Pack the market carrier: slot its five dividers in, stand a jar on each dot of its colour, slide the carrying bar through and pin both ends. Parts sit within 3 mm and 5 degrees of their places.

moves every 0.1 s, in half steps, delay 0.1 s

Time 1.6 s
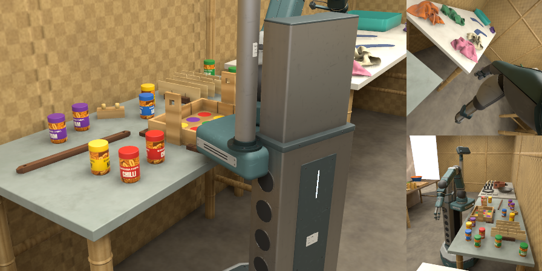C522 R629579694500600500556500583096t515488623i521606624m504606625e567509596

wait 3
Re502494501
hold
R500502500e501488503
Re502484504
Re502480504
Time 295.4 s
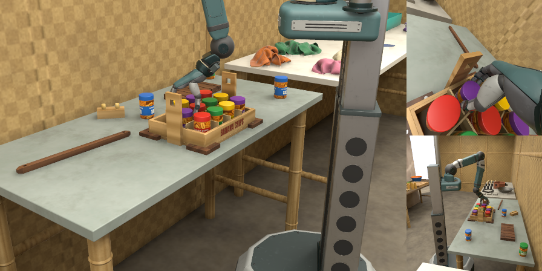C522 R484615596497598483401500517060t515510624i521584626m503585625e503477603

hold
R500488500
R500462500
R483448505
R454448514504500499500
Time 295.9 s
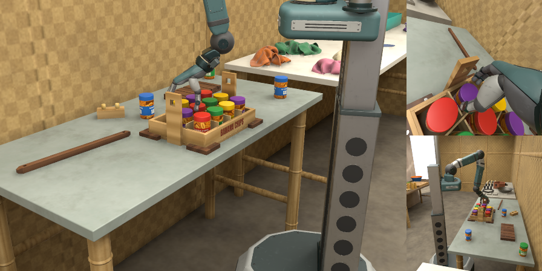C522 R483609596497598483401500517061t515509624i521585626m504585625e506470603

R425462523504500499500
R408480528506502498500
R414494528
R434496522504500499500
R458498515
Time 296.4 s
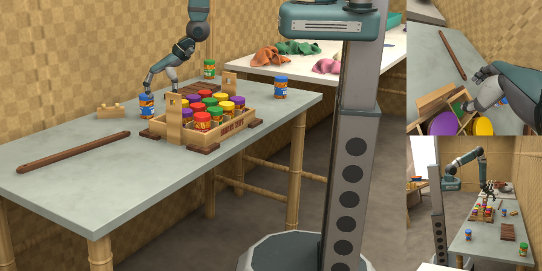C522 R463604602498599487402501518061t515509624i521585626m504585625e509465607

hold
R497500503501500502500
hold
hold
B500500498
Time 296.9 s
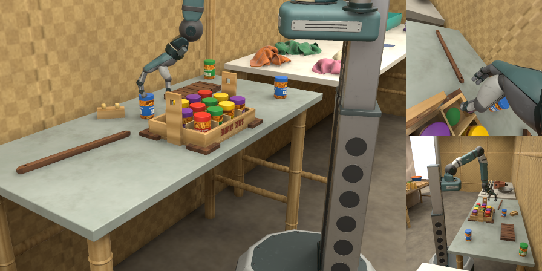C522 R460604603498599488402500517061t515509624i521585626m504585625e508466608

B500500492
B501500482
B502500472
R499500503 B502500462
B503500454
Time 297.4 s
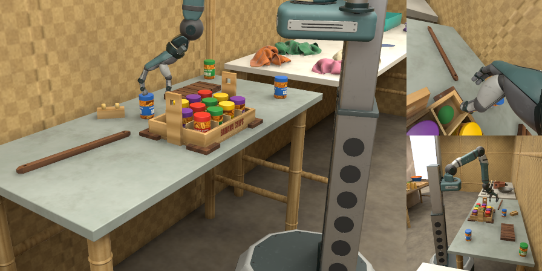C522 R460604614497599488403500525061t515509624i521585626m504585625e508466615

B503500446
R501500502 B504500440
B504500434
B504500428
B504500423
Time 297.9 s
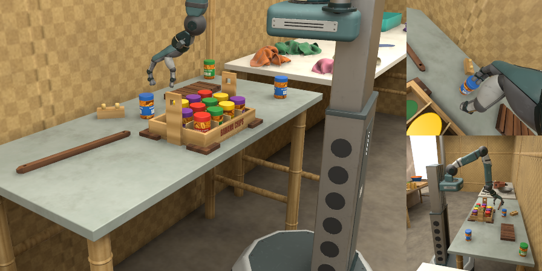C522 R464604646494599489411500546061t515509624i521585626m504585625e511466636

B505500420
B505500418
B505500417
R501500501 B505500417
B505500418
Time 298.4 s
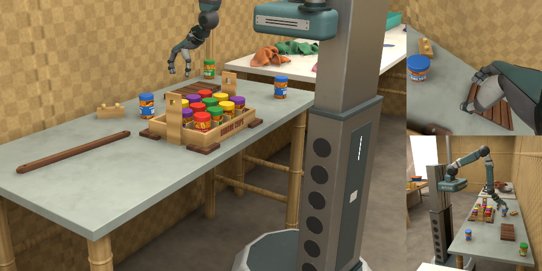C522 R480604684491599491429500571061t515509624i521585626m504585625e522466661

B505500419
B505500423
B504500428
B504500434
B504500440
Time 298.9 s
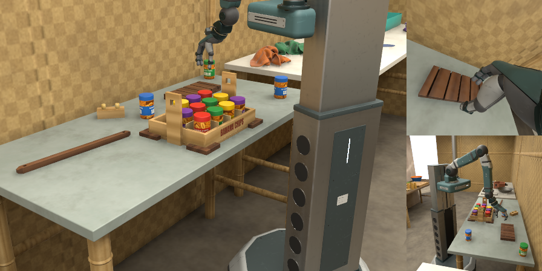C522 R505604714489599494451500587061t515509624i521585626m504585625e539466680

B503500447
R500500500 B502500455
B502500464
R499498498 B502500473
B502500482
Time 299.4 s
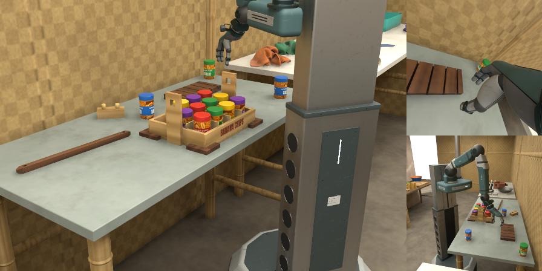C522 R522604728488599496466500594061t515509624i521585626m504585625e550466689

R498500500
hold
hold
hold
hold
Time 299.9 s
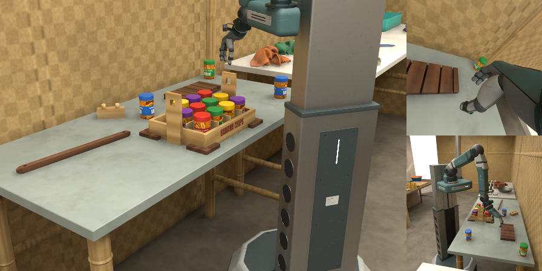C522 R523604729488599496467500594061t515509624i521585626m504585625e551466690

R493498521
R486494546500498498500
R478492571501496496500
R474490588501496494500
R472488598503496495500
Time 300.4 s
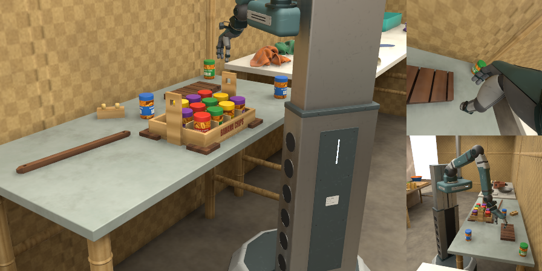C522 R519602742491600496465500594061t515509624i521585626m504585625e551468691

R471486600503496495500
R471486600503496495500
R471488600503494495500
R471488600503494495500
R471490600503496495500
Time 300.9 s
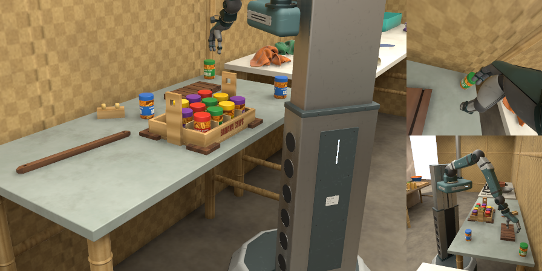C522 R511599769497600498461501592061t515509624i521585626m504585625e552478696

R472498596505496497500
R474510586505496497500
R482532564503496497500
R487552538
R495556515502498500500
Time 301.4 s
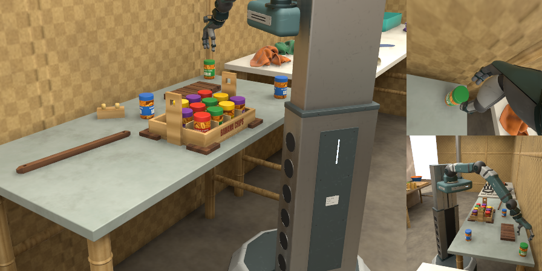C522 R505605788500600499458501591061t515509624i521585626m504585625e551499701

R499544504
R502524500
R500508500502500500500
hold
R500500500
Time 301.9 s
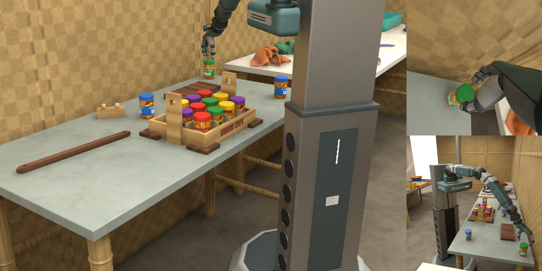C522 R505611789500600500457500590061t515509624i521585626m504585625e550505701

hold
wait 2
R500514500
R500528500
R500536500
R500532500
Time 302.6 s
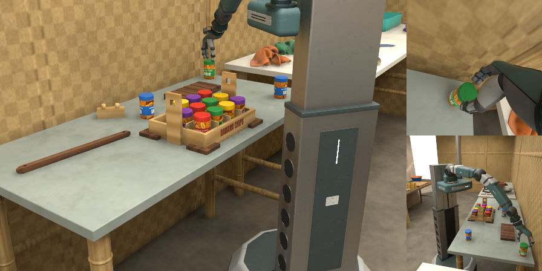C522 R505616789500600500457500590061t515509624i521585626m504585625e551510701

R500520500
hold
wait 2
Rt500506500i500495500m500495500
hold
Ri500495500m500495500
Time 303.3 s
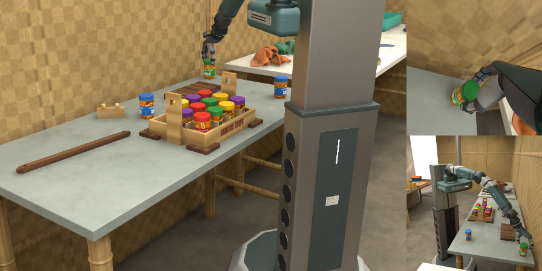C522 R505618789500600500457500590056t515511624i521582626m504582625e551512701

Rt500504500i500495500m500495500
Rt500501500i500499500m500499500
Rt500507499i500496499m500498499
Rt501513498i500493499m500497499
Rt501516498i500491499m500495499
R500486500t501514498
R500462500t501515498i499489499m500493499
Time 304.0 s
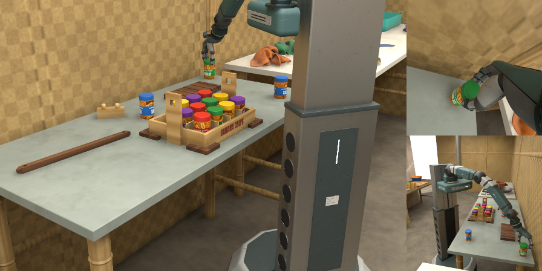C522 R505617789500600500457500590047t515516624i522578625m504579625e551511701

R500436500
R502416500
R502408500t500514498i500491499m500494499
R500406500t500513498i500492499m500495499
R498410489t500511499
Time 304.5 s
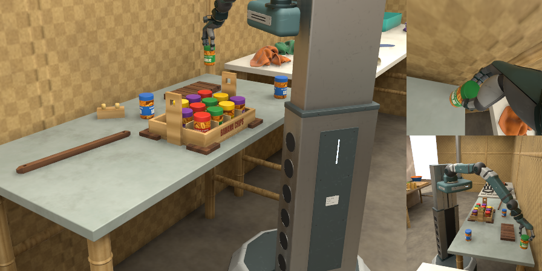C522 R505596789500600500457499590047t515516624i521577626m504578625e551492700

R494414470498498500500i499493499m500496499
R490432444500494500500t500510499
R484460416500490500500i500494499
R480486397498488500500
R478498390498488500500
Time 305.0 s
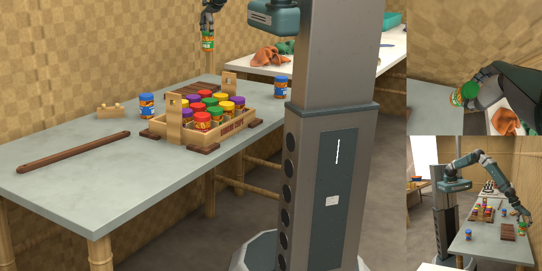C522 R502582772500600501452499588047t515515624i521577625m504578625e550470692

R478502390498488500500
R478502390498486500500
R478502390498486500500
R476502390498486500500
R476502388498484500500
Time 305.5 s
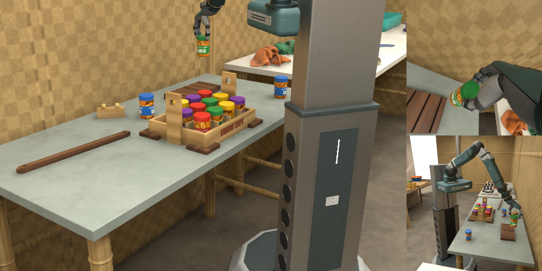C522 R496583744500600500441500581047t515515624i521577625m504578625e546458681

R476502388500484500500
R478502388500482500500
R476502388498482500500
R476502388498480500500
R476502390498480500500
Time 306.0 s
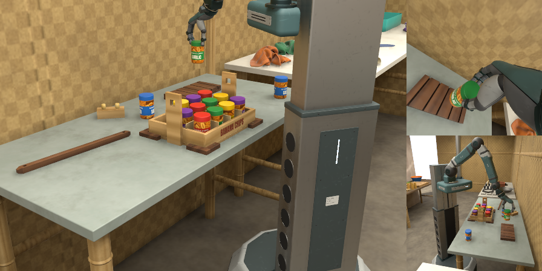C522 R492583717500600500430500572047t515515624i521577625m504578625e542452672

R476502390500478500500
R476502388498478500500
R476502386498478500500
R476502386498476500500
R476502386500474500500
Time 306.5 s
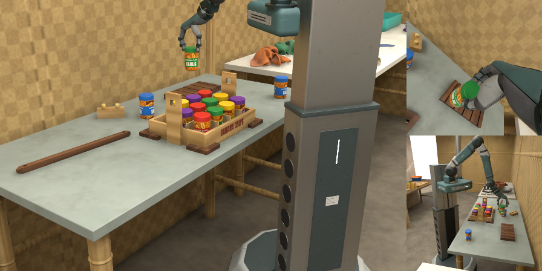C522 R486584685500600500416500554047t515515624i521577625m504578625e535448658

R476500388500474500500
R476500386500474500500
R476502386498474500500
R476502386498472500500
R477502384500472500500
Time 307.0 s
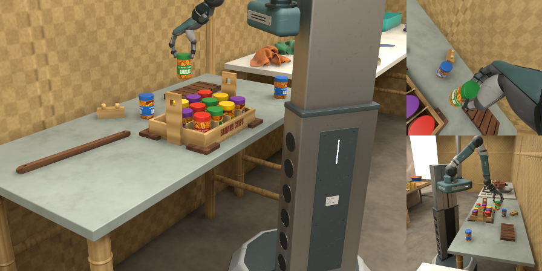C522 R480584657500600500405500531047t515515624i521577625m504578625e530446643

R479502385500472502500
R479502385498472502500
R477502384498472500500
R476502386498472500500
R478504386500472500500
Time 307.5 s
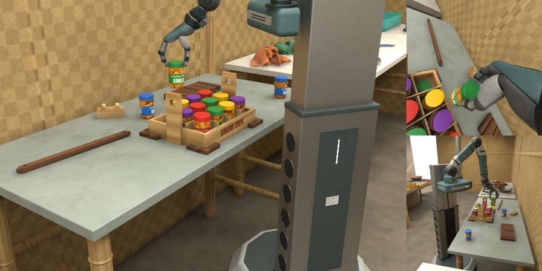C522 R474585627500600500400500506047t515515624i521577625m504578625e526447628

R480508389500474500500
R483524404498478500500
R487546429498484500500
R491556457500490502500
R497552479
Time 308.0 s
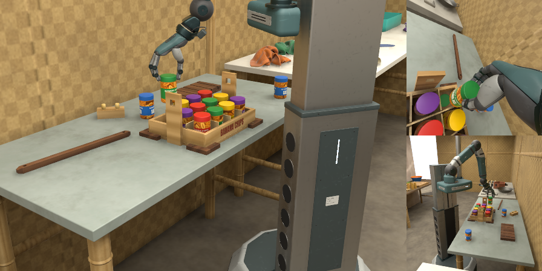C522 R470593607500600501401500488047t515515624i521577625m504578625e520455616

R500536492
R500516498
hold
hold
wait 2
R500518498
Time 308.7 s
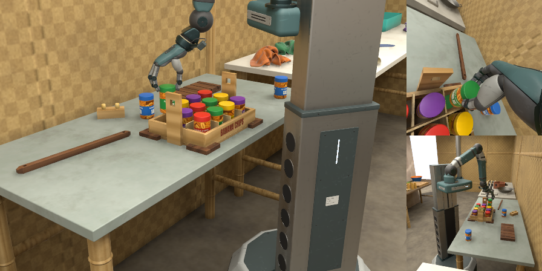C522 R470598606500600500401500487047t515515624i521577625m504578625e517460615

R499538496500500498500
R498552498
R500554500
R502548500
R500538500
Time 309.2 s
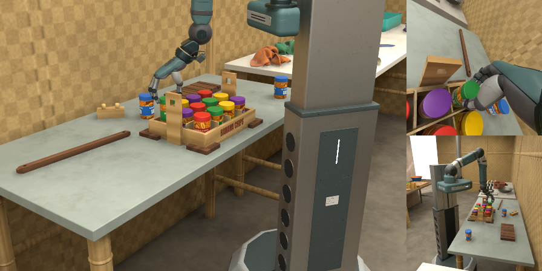C522 R470611605501600500401501487047t515515624i521577625m504578625e510471614

R500530500
R500522500
R502512500
hold
Rt501511498i499494499m501496499
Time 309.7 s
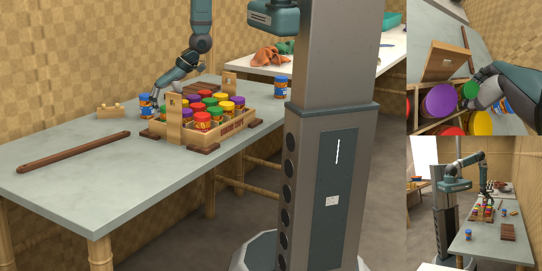C522 R470616605501600500401501487047t515515624i521577625m504578625e508475614

R500500500
Rt501508499i499495499m501497499
Rt500503500i500498500m500499500
Rt500499500i501501500m499501500
Rt500497500i501503500m499503500
Rt500495500i500505500m500505500
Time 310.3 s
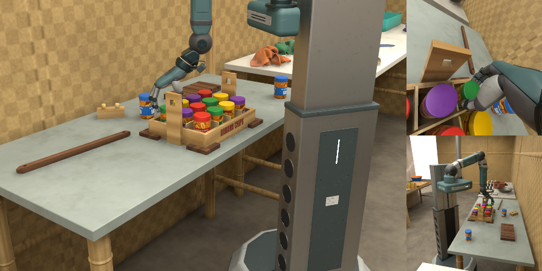C522 R470616605501600500401501487051t515513624i522579625m504579625e508475614

Rt500494500i500506500m500506500
Rt500496500
Rt500499500m500502500
R500496500
R500476500
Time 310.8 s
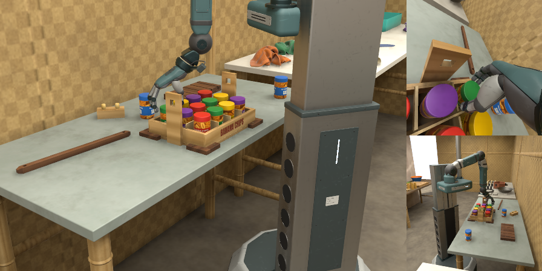C522 R470616605501600500401501487061t515509624i522585625m504585625e508475614

R498456500
R478446499496508501500
R453450498490516500500
R431468497486522499500
R423486497484524498500
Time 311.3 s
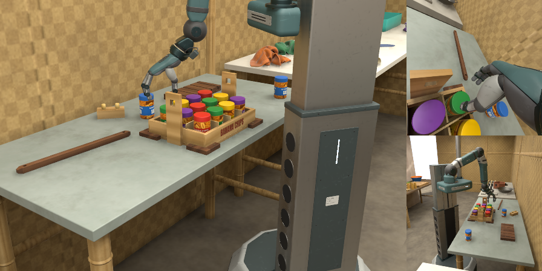C522 R461604604500600493400500497061t515509624i522585625m504585625e512467615

R435496498485520501500
R455498500489514502500
R477498501
hold
R500500500
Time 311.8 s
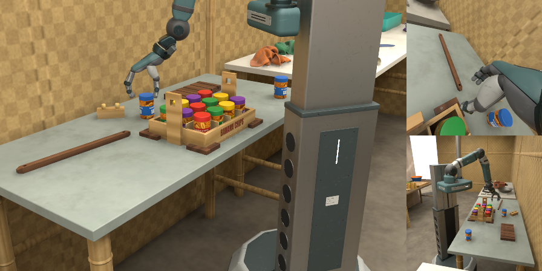C522 R450604604499599486400500508061t515509624i522585625m504585625e511469616

R502500500500500500500
B500500499
B499500493
R500500500 B497500482
B494500469
R500500502 B491500458
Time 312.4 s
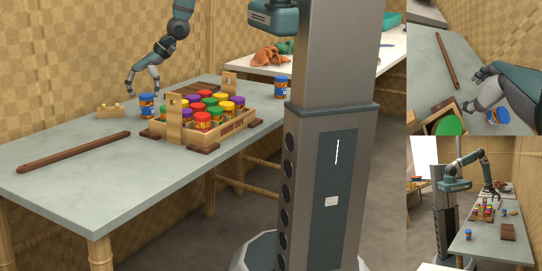C522 R451604610499599486401500513061t515509624i522585625m504585625e511470619

B489500448
B488501438
R502500502 B487501431
B485501427
B485501424
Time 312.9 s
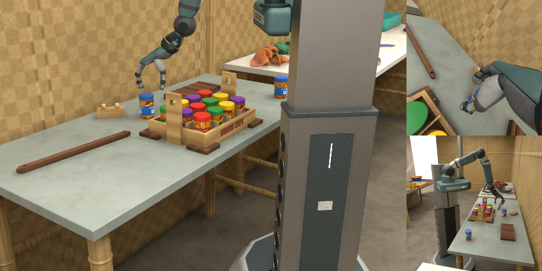C522 R456604636495599487406500535061t515509624i522585625m504585625e517470631

B485501422
B485501423
B485501426
B486501431
B488501439
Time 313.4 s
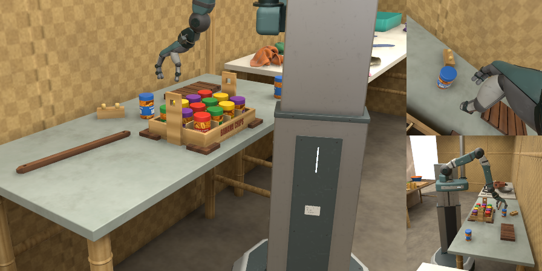C522 R470604664492599489420500560061t515509624i522585625m504585625e527470642

B490501449
R500500500 B492501459
B494500470
R499498498 B497500483
R499498498 B497500495
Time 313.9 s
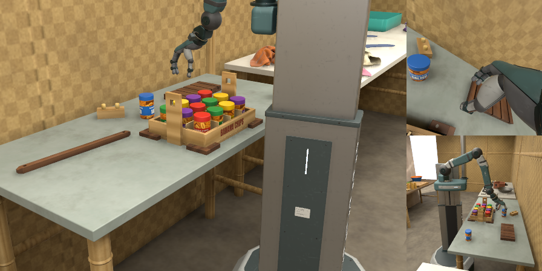C522 R479604676490599490429500570061t515509624i522585625m504585625e533470647

B491500507
B480500517
R498500496 B468499528
R497500495 B457499537
B449498544
